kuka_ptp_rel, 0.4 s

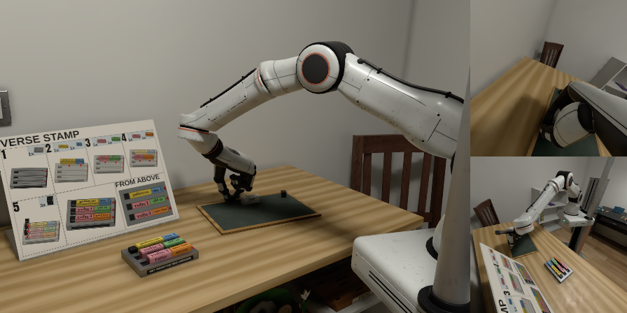R joints -38 61 62 -69 88 113, 708 299 34, 21 -3 -98, 20 -98 7, 0, tips 21 51 176, 24 84 177, 9 62 98, -14 57 88, -30 57 79. Torso joints 555. Camera -533 620 548, 92 -24 -29, -25 -97 2

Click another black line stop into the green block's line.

PTP_REL {A1 0.00, A2 -0.94, A3 0.32, A4 -0.11, A5 0.58, A6 -0.67}
GRIP(0.0)
SET_thumb({thumb_x -0.3, thumb_y -4.7, thumb_z 1.9})
SET_index({index_x -0.8, index_y 4.0, index_z 2.5})
SET_middle({middle_x 0.1, middle_y 0.1, middle_z -4.7})
SET_ring({ring_x -0.8, ring_y 1.5, ring_z -5.0})
SET_little({little_x -0.8, little_y 1.6, little_z -3.9})
